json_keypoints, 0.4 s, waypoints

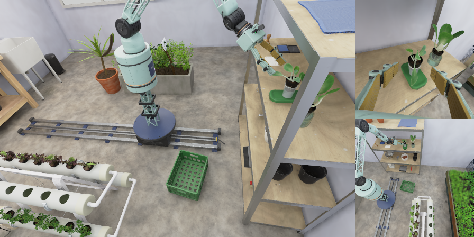R 999 -390 1205, 68 -46 -57, -56 -83 0, 106. Base. Camera 713 -1340 1769, -21 67 -71, 98 18 -12
{"arm": {"points": [916.9, -334.3, 1272.8, 1034.1, -337.8, 1204.9, 963.2, -441.7, 1204.3]}, "base": [0.0, 0.0, 0.000]}

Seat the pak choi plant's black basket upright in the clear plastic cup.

{"arm": {"points": [855.1, -290.9, 1278.4, 972.5, -293.9, 1209.4, 899.1, -399.7, 1209.3]}}
